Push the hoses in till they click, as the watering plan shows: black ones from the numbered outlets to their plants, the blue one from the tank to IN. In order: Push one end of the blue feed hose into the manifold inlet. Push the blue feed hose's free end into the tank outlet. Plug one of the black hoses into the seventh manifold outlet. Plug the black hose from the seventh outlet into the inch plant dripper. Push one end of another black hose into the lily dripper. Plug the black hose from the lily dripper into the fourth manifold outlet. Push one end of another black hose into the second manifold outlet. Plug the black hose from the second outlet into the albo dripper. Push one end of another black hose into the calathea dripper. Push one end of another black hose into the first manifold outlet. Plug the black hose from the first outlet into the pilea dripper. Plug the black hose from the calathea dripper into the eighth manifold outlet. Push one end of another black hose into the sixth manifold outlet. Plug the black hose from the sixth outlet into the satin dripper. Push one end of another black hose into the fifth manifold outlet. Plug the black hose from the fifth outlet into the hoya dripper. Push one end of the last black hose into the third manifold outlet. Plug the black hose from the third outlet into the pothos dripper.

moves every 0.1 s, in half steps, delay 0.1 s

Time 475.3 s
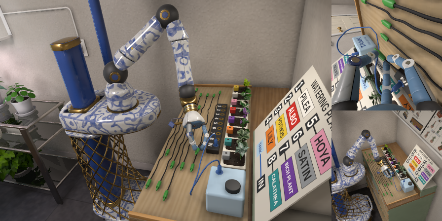C530 R519650431508559419555565552015t500471650i508504647m492504647e501538510

Rt500509499
Rt500509499
Rt500514497
Rt500514496e505508525
R500498500t500515495e512524561
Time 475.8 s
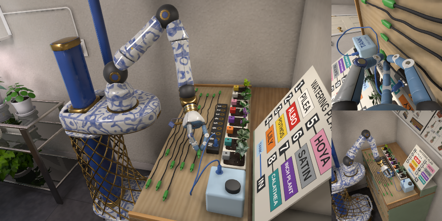C530 R519650431508559419555565552006t500486648i508504647m492505648e501538510

Rt500516494m503498498e514538585
R501496502t500513494m504496497e513548591
R503496500t500510494i498496498m504493496e509554589
R503496500499498498500t500506494i497494497m505489494e507558583
Rt500502495i496492496m506486494e505558571
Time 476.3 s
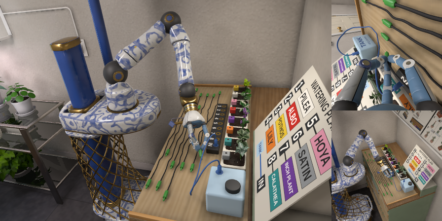C530 R519650431508559420555565553002t500494646i508506647m492508648e504548530

R500498500t500499496i495491496m507484493e502550556
Re501542541
R501498502t500498501i499502500m501501500e499532530
R501488502t500505499i493501497m508499496e495514522
R500474500
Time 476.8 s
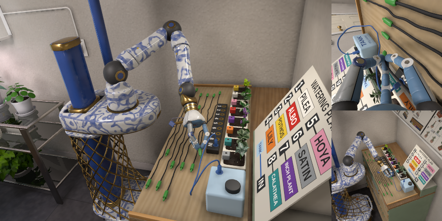C530 R519650431508559419555565553003t500487645i508501646m492502647e504560544

R498464501503500503500
R497458503508500506500i493498496
R498464501515498511500
R498476501518498516500
R496484501524498519500
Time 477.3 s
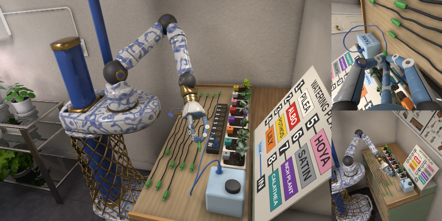C530 R519641432505565424550564558002t500489645i508502646m492504647e500552544

R495484504528496521500
R495482504531496521500e489458459
R497482503531496521500
R497484503528496521500
R497484503525496518500
